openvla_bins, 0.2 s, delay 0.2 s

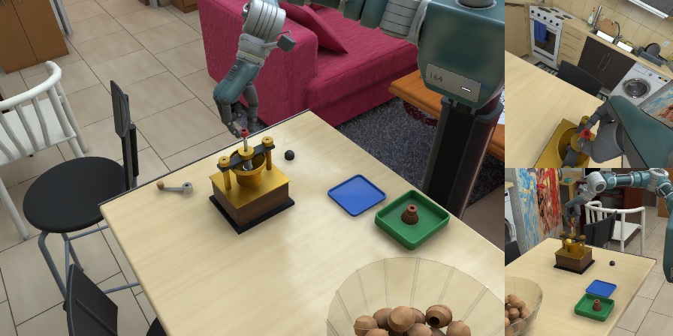R -18 -81 943, 20 84 50, -84 41 -36, 6, tips 16 32 124, 15 62 125, 6 44 68, -10 41 60, -21 40 54. Camera 796, -7 -74 -67

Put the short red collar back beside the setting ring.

128 128 128 128 128 128 0 128 128 128 128 128 128 128 128 128 128 128 128 128 128 128
